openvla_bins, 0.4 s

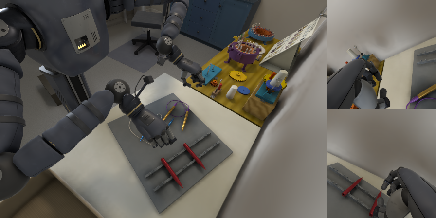R 7 105 531, 31 69 65, 68 32 -66, 9, tips 17 30 106, 18 64 108, 7 43 74, -10 41 66, -21 39 60. L 139 -99 718, 23 77 59, -89 -7 45, 9, tips 18 -30 107, 18 -64 108, 7 -43 74, -10 -40 65, -22 -39 59. Base. Camera 603, 7 -64 -76

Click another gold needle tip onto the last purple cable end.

128 128 128 128 128 128 24 128 128 128 128 128 128 128 128 128 128 128 128 128 128 128 133 126 126 126 131 126 24 128 128 128 128 128 128 128 128 128 128 128 129 128 128 128 128 128 128
